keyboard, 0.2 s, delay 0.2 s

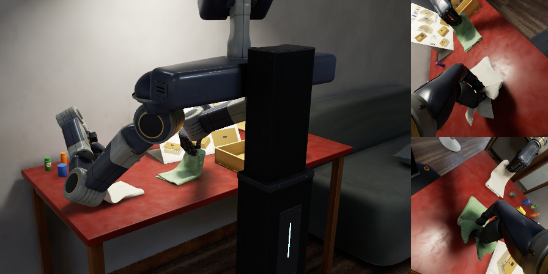R -45 596 1605, 9 99 9, -73 13 -68, 4, tips 16 29 125, 21 47 125, 8 48 126, -13 47 122, -28 49 110. L -359 596 1361, -10 99 -9, -72 -13 -68, 2, tips 16 -29 124, 21 -47 124, 5 -45 125, -12 -47 122, -27 -49 109. Base. Camera 1452, 0 31 95, 100 0 0

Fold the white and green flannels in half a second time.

R> a23 f16 s23 i4 l4 x4 L> d26 f15 w23 k4 j4 x2
